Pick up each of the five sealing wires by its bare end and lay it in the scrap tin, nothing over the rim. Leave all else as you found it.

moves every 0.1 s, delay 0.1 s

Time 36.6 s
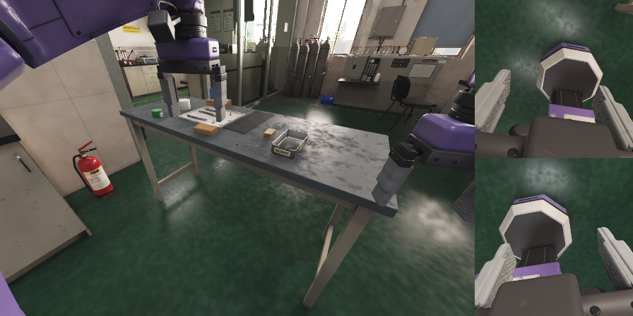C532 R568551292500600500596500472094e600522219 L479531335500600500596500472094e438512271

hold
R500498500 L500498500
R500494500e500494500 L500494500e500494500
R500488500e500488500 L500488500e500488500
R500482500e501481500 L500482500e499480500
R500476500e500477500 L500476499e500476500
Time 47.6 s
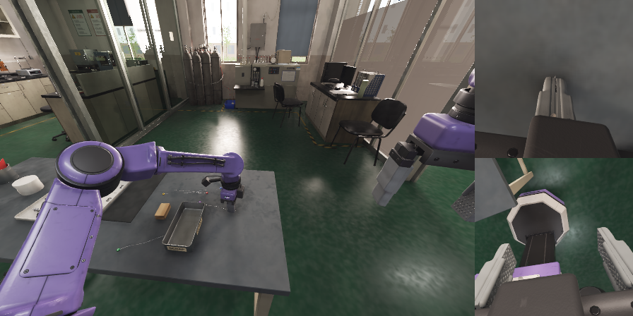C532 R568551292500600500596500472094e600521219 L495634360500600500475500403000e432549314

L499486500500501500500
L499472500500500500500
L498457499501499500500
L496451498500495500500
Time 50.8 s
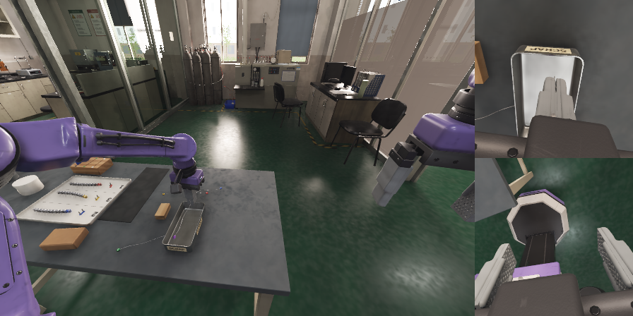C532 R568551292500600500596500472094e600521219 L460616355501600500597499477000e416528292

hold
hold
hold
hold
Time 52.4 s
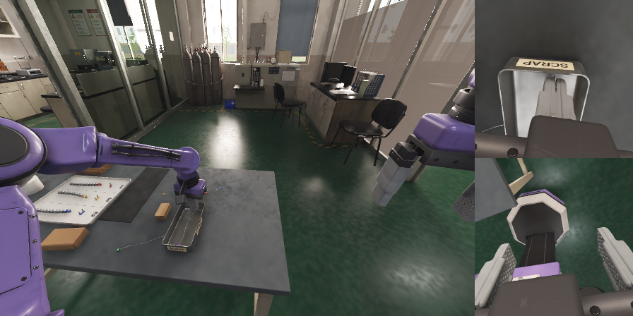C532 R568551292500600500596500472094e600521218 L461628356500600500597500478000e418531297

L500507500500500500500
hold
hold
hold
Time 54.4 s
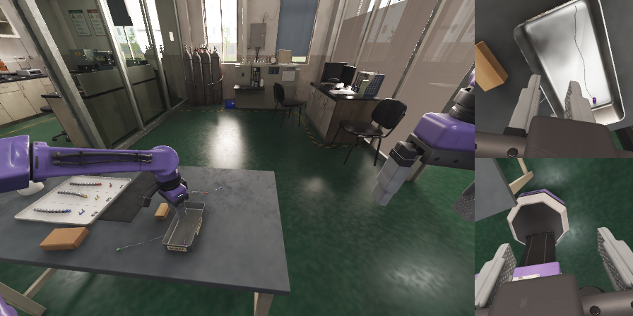C532 R568551292500600500596500472094e600521219 L449619345500600501575500434030e400533285

L483501482499522500500e468524487
L484501482499522500500e454553492
L484501482499522501500e448578495
L483501484500521501500e455589496
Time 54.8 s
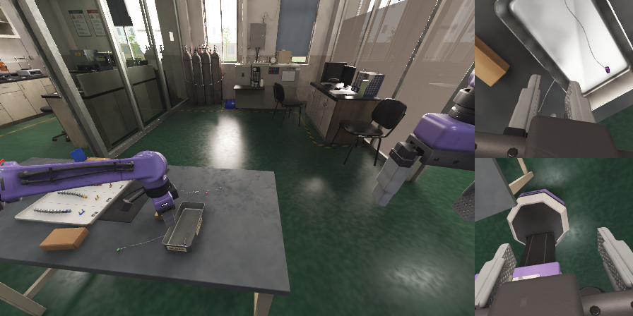C532 R568551292500600500596500472094e600522219 L443620338501600500554499416030e388542281

L483501486501519501500e469578493
L488501491501513501500e484551495
L494500495e494523497
hold
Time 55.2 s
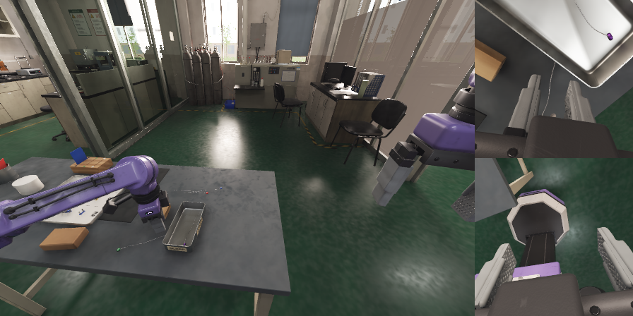C532 R568551292500600500596500472094e600522219 L439620334501600501535501406030e376570278

hold
L500500500499500500500
hold
hold
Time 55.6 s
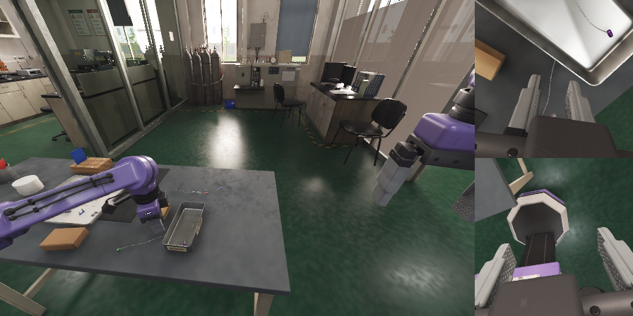C532 R568551292500600500596500472094e600521219 L438620334500600501534500406030e375571278

L498503500500502500481
L495507501500505500500
L495514501e498518500
L497518501e498517500
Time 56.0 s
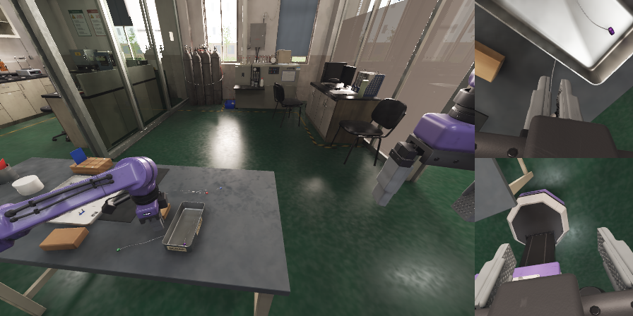C532 R568551292500600500596500472094e600521219 L437621334500600500531500405011e375572278

L499522500e499513500
L500523500e499510500
L500521500e499508500
L500518499e500507500
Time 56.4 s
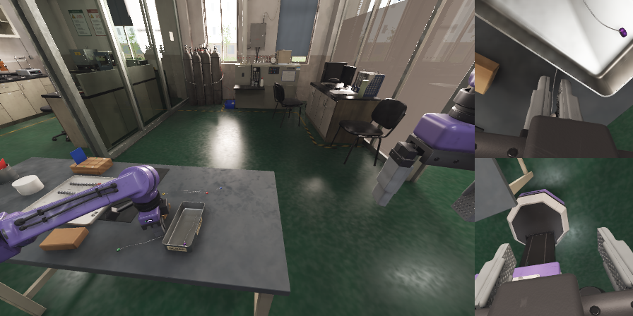C532 R568551292500600500596500472094e600521219 L437629334500600500530500405011e374577278

L500515500e500504500
L500511500e500503500
L500507500e500502500
Le500502500
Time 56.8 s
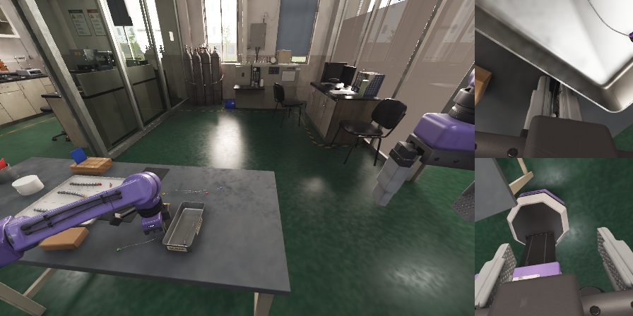C532 R568551292500600500596500472094e600521219 L437634334500600500530500405011e374579278

hold
hold
hold
L500501500
L500500500500500500497
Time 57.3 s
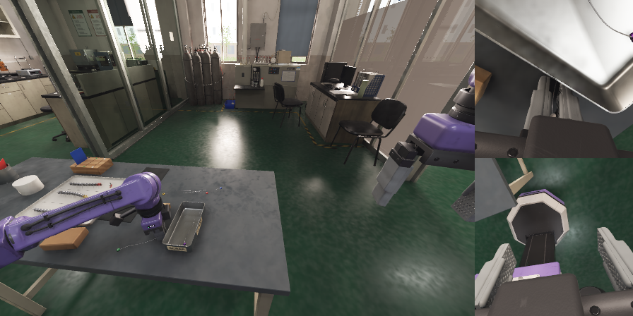C532 R568551292500600500596500472094e600521219 L437634334500600500530500405011e374579278

hold
L500500500500500500497
hold
L500498500
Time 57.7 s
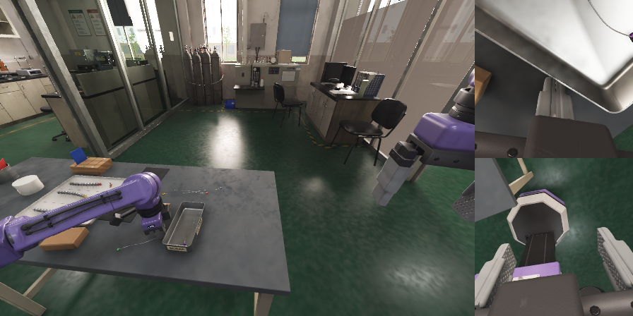C532 R568551292500600500596500472094e600521219 L437634334500600500530500405000e374579278

L500490500
L500478500
L501463500500499500500
L502455502500497500500e503486505
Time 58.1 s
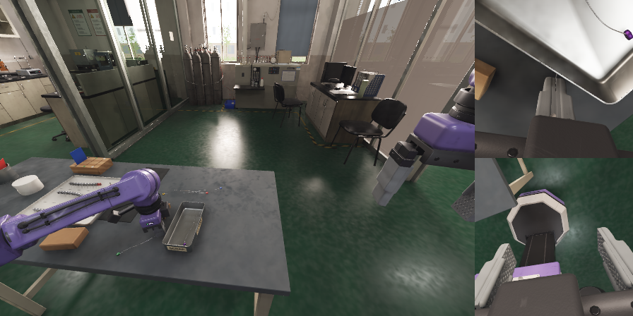C532 R568551292500600500596500472094e600521218 L437629334500600500530500405000e374578278

L508460506500491500500e507476510
L514473511499485500500e511469515
L517487515499481500500
L518495517500479500500
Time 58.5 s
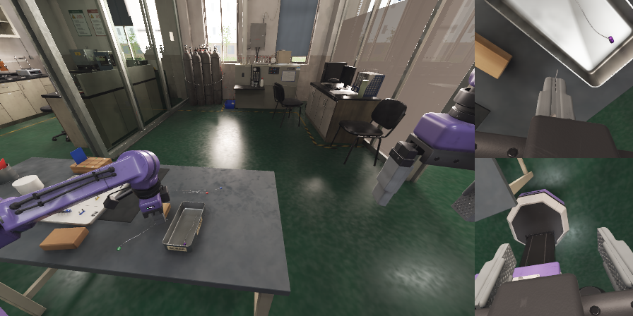C532 R568551292500600500596500472094e600521219 L440617337500600500541500409000e376571281

L518499517500479500500
L518499516500478500500
L519500516500478499500
L519500516501478499500
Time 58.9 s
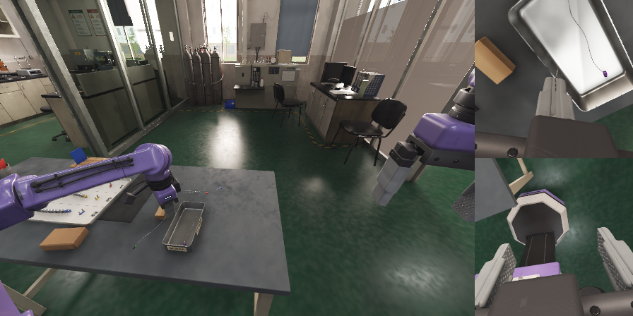C532 R568551292500600500596500472094e600521219 L446616342499600499563500423000e382560287

L518500516501478500500
L518500516501478500500
L518500517500478500500
L518500516500479499500
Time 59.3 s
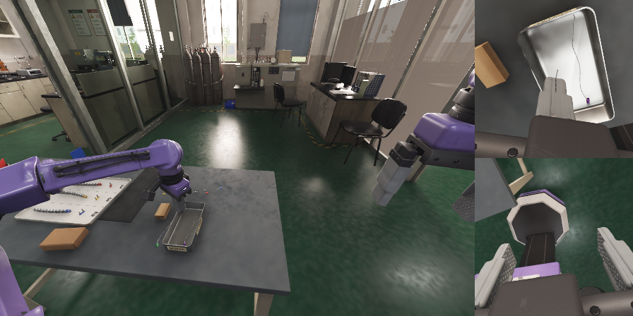C532 R568551292500600500596500472094e600521219 L453616348500600500582500442000e390552292

L518500516500479499500
L517500515501480499500
L512500511501486500500
hold
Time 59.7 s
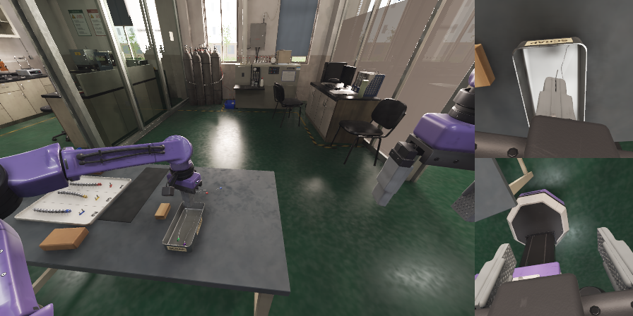C532 R568551292500600500596500472094e600521219 L459616353500600500594500465000e398547297

hold
hold
hold
hold
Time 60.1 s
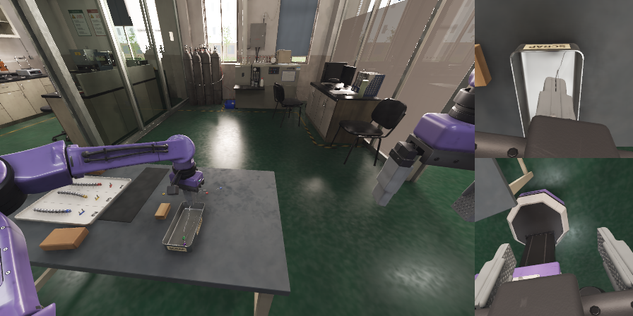C532 R568551292500600500596500472094e600521219 L460616354500600500595500468000e400545298

hold
hold
hold
hold
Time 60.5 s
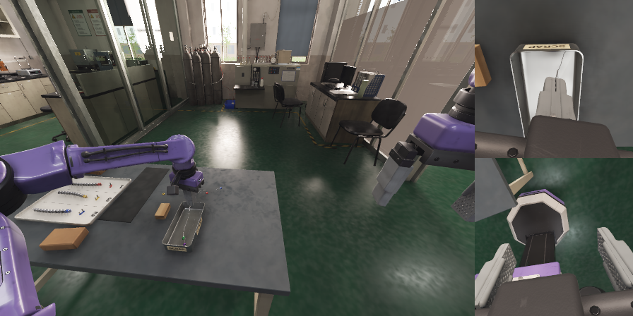C532 R568551292500600500596500472094e600521219 L460616354500600500595500468000e400546298

hold
hold
hold
hold
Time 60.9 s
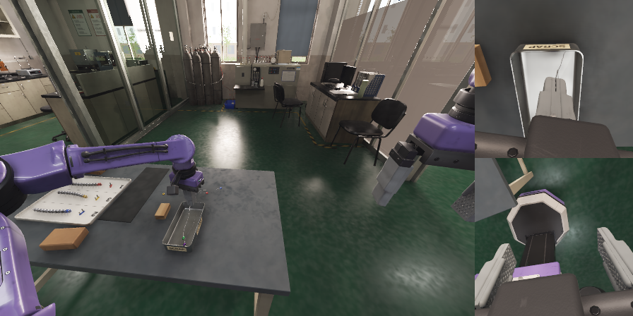C532 R568551292500600500596500472094e600521219 L460616354500600500595500468000e400546298

hold
L501511500
L501523500
L501533499
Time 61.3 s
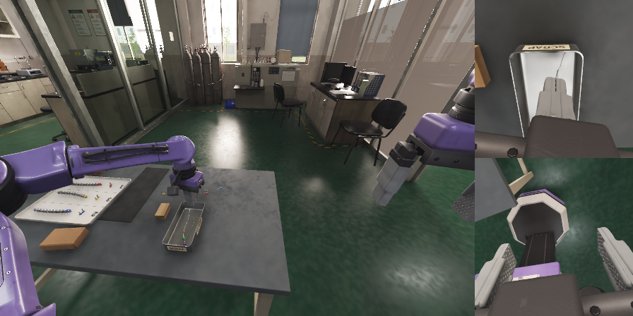C532 R568551292500600500596500472094e600521219 L460618354500600500595500468000e400546298

L501533500
L501531499e500512508
L500525499500500500514
L500516500
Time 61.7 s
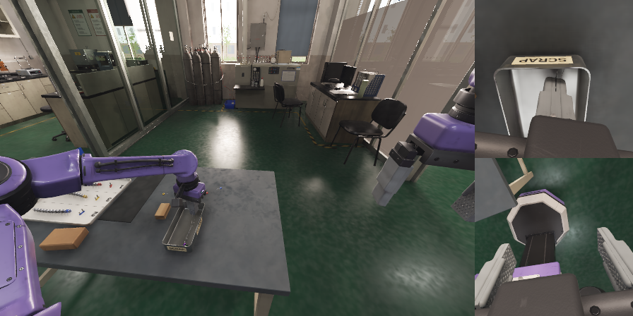C532 R568551292500600500596500472094e600521219 L461629354500600500595500468000e401549300

hold
hold
hold
hold
L500485499
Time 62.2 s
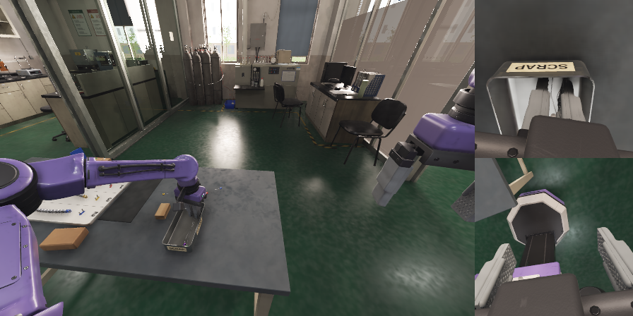C532 R568551292500600500596500472094e600521219 L461632354500600500595500468014e401551302

L499470500500499500500
L496460505500493500500
L491462510500487500500e500489492
L488474515499482500500
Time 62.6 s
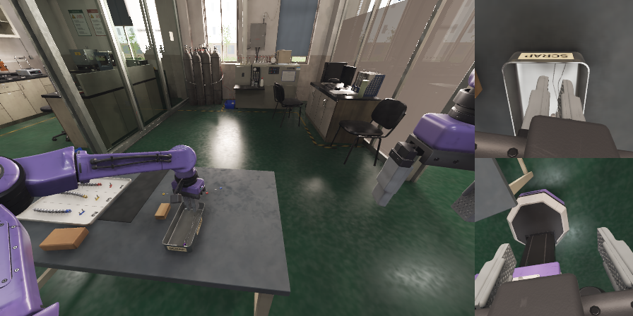C532 R568551292500600500596500472094e600521219 L460622355500600500596500472014e400548300

L486487517499479500516
L485497519500477500500
L485501518500477500500
L484502518500477500500
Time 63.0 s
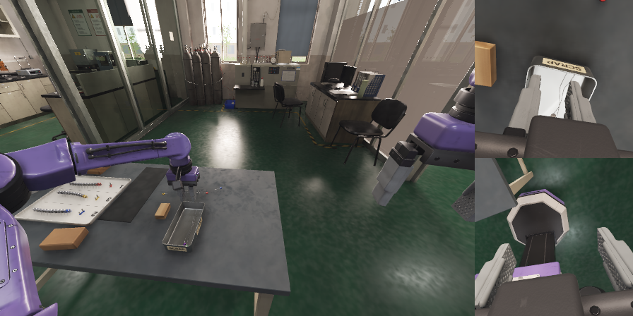C532 R568551292500600500596500472094e600521218 L455617361500600500600500497030e401545298

L485503518500477500500e504501504
L484504518500477500500
L485504518500477500500
L485504518500477500500
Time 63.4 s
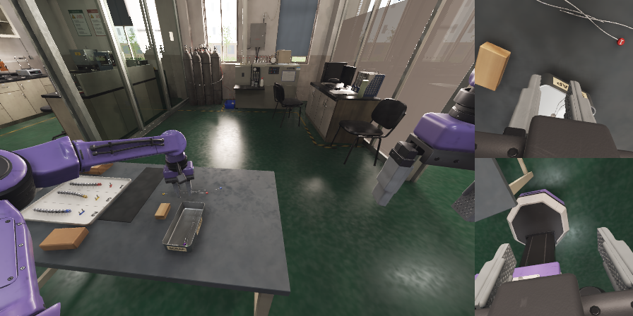C532 R568551292500600500596500472094e600521219 L450618367500600499597500525030e403545300

L485504518501477500500
L485503518501477500500
L485503518500478501500
L485503518500478500500e508503508
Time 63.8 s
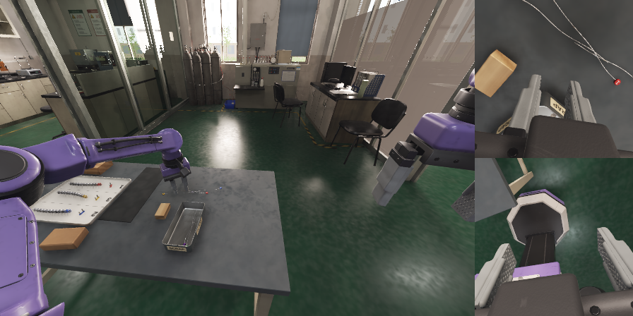C532 R568551292500600500596500472094e600521219 L445620374501600500586499552030e406545302

L485504518500477500500e507505508
L485504518501477500500e507505508
L485504518500477500500e509505509
L485503518500477500500e510505509
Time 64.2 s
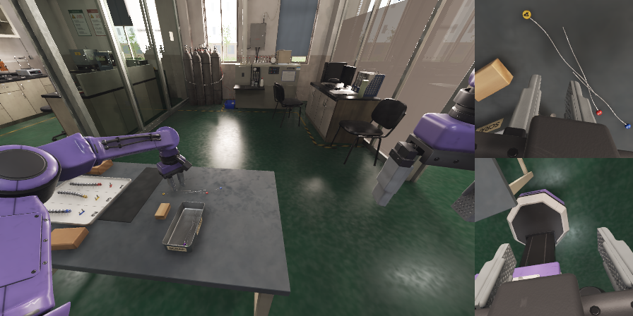C532 R568551292500600500596500472094e600521219 L439621380501600500568500573030e409546304

L485503518500477500500e510506509
L485503518501478501500e510507509
L486503517501479501500
L490502512500486500500
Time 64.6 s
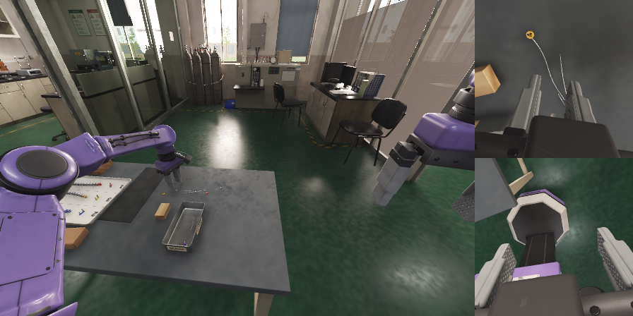C532 R568551292500600500596500472094e600521219 L434622387500600500545500589030e413548308

L495501506500493500500
hold
hold
hold
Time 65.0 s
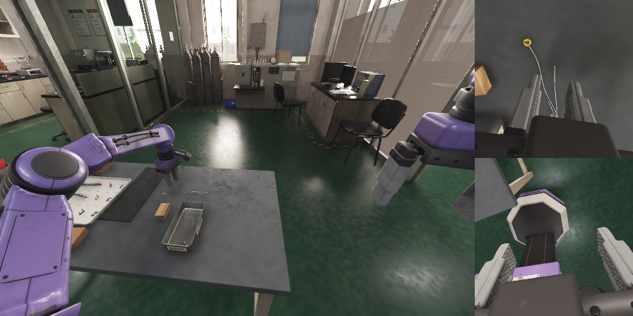C532 R568551292500600500596500472094e600521218 L432623389500600500537500593030e415550309

L503509501501492500481
L505519501501485500500
L506526501500484500500
L505525501500488500500
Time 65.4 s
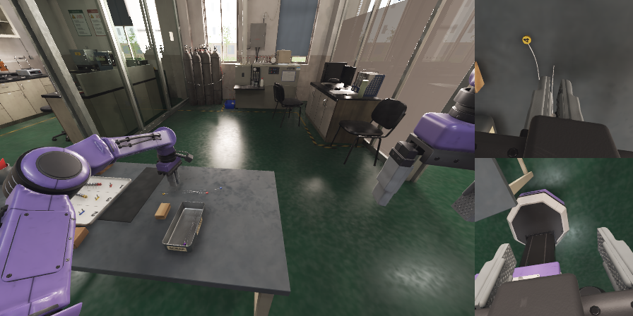C532 R568551292500600500596500472094e600521219 L434627390500600500526499596011e415550310

L503520501
L501515500500497500500
L500509500
hold
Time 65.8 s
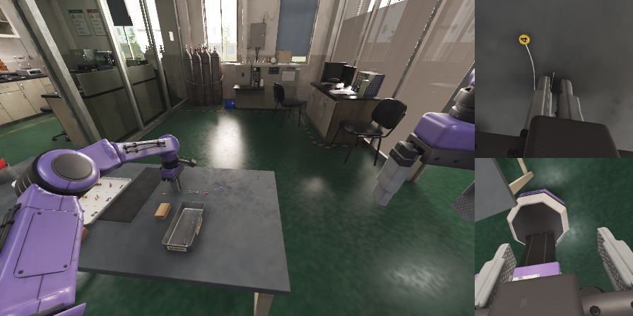C532 R568551292500600500596500472094e600521219 L435634390500600500519500598011e417552312

hold
hold
L500501500
L500500500500500500497
hold
